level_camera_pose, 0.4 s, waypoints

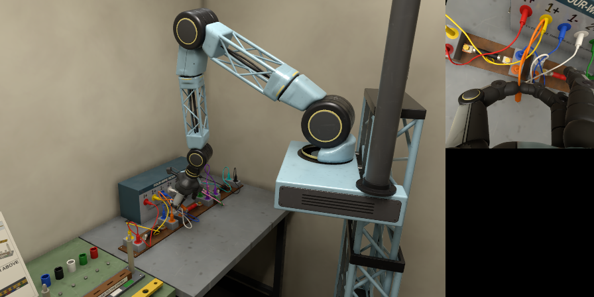R -177 706 1341, -35 90 26, 35 -13 93, 0, tips 0 -13 157, 30 95 177, 0 8 159, -30 95 176. Base. Camera 832, 0 32 95, 100 -1 0
R456676585465590526535487593000t500500500i500500500m500500500r500500500 B500500500

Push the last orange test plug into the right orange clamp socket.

R457676591435568533537489592000t500519487m500469476r500499500
